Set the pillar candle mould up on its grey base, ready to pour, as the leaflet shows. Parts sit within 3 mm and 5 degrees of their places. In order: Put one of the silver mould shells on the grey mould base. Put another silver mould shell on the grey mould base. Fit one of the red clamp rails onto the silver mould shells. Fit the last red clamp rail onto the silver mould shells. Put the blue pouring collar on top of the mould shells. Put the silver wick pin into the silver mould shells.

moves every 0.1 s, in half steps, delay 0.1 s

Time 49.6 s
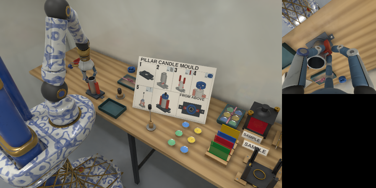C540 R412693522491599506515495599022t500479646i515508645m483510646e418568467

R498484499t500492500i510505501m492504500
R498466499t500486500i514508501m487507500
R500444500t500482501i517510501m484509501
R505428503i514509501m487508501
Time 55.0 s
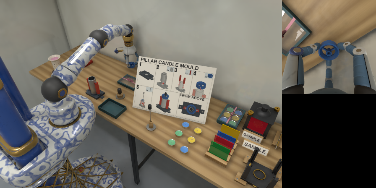C540 R476704577501600500530500595051t500466646i529516646m470517646e443620505

R500484500
R499464498500498500500
R489440487500496500500
R478424474500492500500
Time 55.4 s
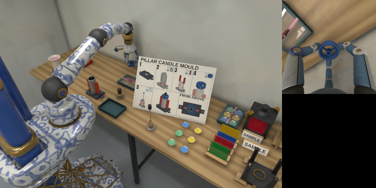C540 R475699577501600500529500596051t500466646i529516646m470517646e443619505

R460420456500486500500m515494495e492402450
R445424440499480502500
R434436427499476502500
R429450424499474502500
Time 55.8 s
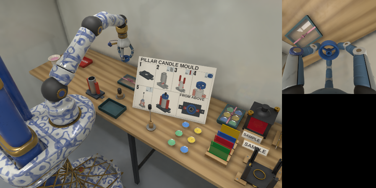C540 R465682565501600501516499599051t500466646i529516646m471517646e439593491

R426462421498474501500
R424472418498474501500
R421480415498472501500
R423486416498472501500
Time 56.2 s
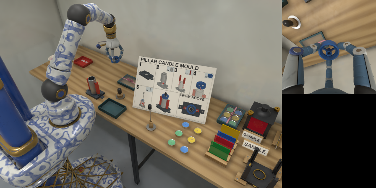C540 R451677550501600501499499600051t500466646i529516646m471517646e433580480

R423492416498472501500
R422494418498474501500
R420496417498472501500
R422498418499472502500
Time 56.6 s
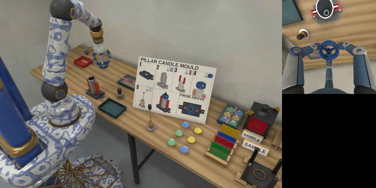C540 R432675530501600501477499597051t500466646i529516646m471517646e420567463

R428506421499474502500
R438518430498478501500m514493495
R458528456497486503500
R480532480497494503500
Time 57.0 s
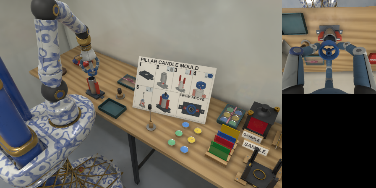C540 R420678516500600501462499593051t500466646i529516646m471517646e411563454

R495522495
R500508500500498500500
hold
R500500500500500500500
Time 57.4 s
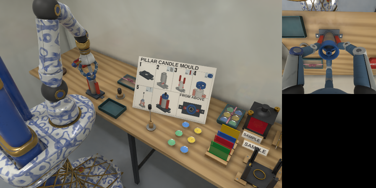C540 R419681515500600500461500592051t500466646i529516646m471517646e412563456

hold
R499506502500502500500
R499512504498502499500
R499516504498502499500
R499518502
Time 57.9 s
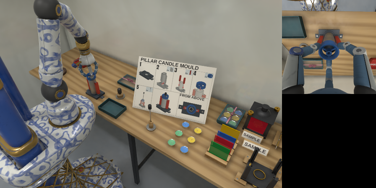C540 R419683516500600499462501593051t500466646i529516646m471517646e414564458

R500518500
R500514500
R500510500
Ri486493495m513492496
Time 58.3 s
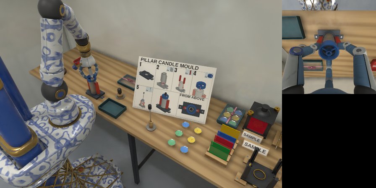C540 R419686516500600499462501593051t500466646i529516646m471517646e415565460

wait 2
R500502500t500505498i493497498m507496498
R500500500t500501500i500500501m501500500
Rt500499500i501500500m500501500
Rt500499500i501501500m499501500
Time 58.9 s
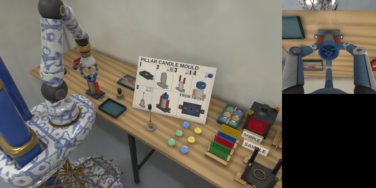C540 R419686516500600499463501593054t500465646i531517647m470517646e415565460

Rt500498500i502501500m498501500
R500498500t500497500i502501500m498501500
R501486498t500491500i508505500m493504500
R500474500i507505500m493504500
R500468500
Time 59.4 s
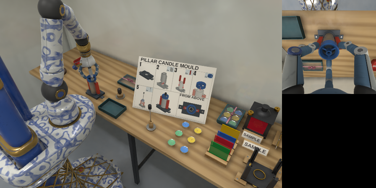C540 R419684516500600499462501593064t500459646i535519647m466520646e414564458

R500470500
R500482500
hold
R500500500
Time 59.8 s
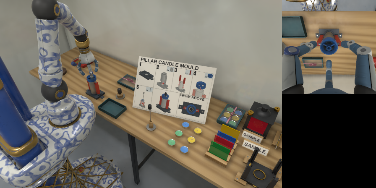C540 R419679516500600500463500593073t500455646i539522646m462522646e412563456

hold
R501496498t500502500i498499500m502499500
R502482499t500508500i493496500m507496500
R509466496t500511500i490494500m510494500
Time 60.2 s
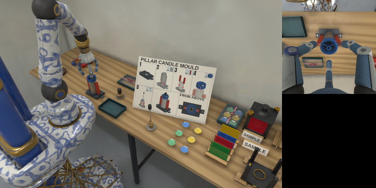C540 R419679516500600499463501593072t500456646i538522646m462522646e411563455

R537454485t500511500i490494500m510494500
R570450469500502500500t500511500i490494500m510494500
R597458455t500511500i490494500m509495500
R607470447t500502500i496498499m503498499
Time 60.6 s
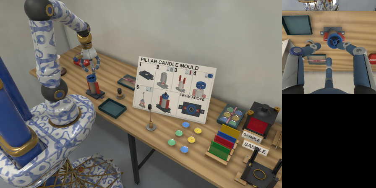C540 R429669511500600500463500593045t500470646i527515647m474515646e406561447

R609482439500502500500t500510497i485492494m514492495
R608488435t500503500i497499500m502499500
R607494431t500506498i492496497m507496498
R606500428499502498500t500513495i484491492m515491492
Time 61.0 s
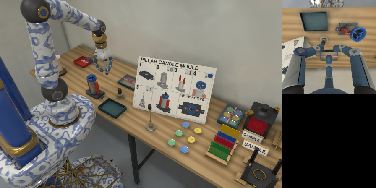C540 R452666499499600500464499593026t500478645i517510644m482510644e408561445

R603502423t500498501i501500501m499501501
R600500419499502498500t500504499i495496498m506497498
R594500415t500492504i512506506m490506506
R591502412499502498500m493504504
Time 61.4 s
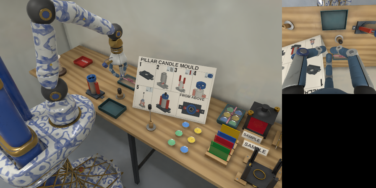C540 R473665482499600500465499594014t500482644i511506643m488507643e415562444

R588502407i508505504
R585500404499502498500
R580498401
R576498398500502500500
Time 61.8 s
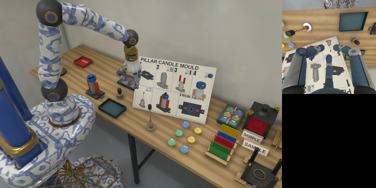C540 R491665463500600500466500594029t500477646i519511647m481511647e424564442

R570498398500502500500e546516473
R562500405499502498500
R540512434499502498500
R521524466
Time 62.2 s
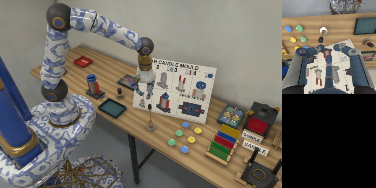C540 R504665442500600501468499595029t500477646i519511647m481511647e433567437

R509518490
R502506499
hold
hold
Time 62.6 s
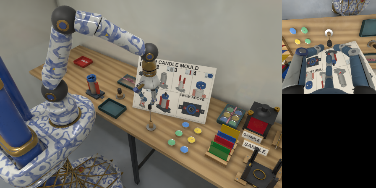C540 R506668440500600500468500595029t500477646i519511647m481511647e434568436

R498510499
R494522498499500498500
R494534498499500496500
R496542501
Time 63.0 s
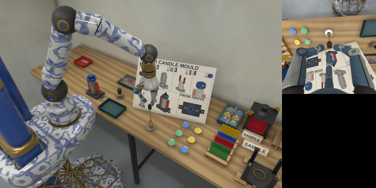C540 R505671440501600500468501595029t500477646i519511647m481511647e435568437

R498540499
R500530500
R500514500
hold
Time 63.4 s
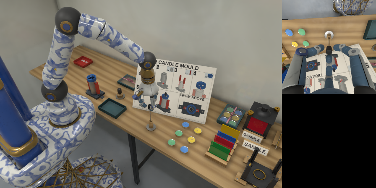C540 R505678440502600500468501595029t500477646i519511647m481511647e437569436

hold
hold
Rt500504500i496498500m504497500
hold
Rt500504500i495497500m505497500
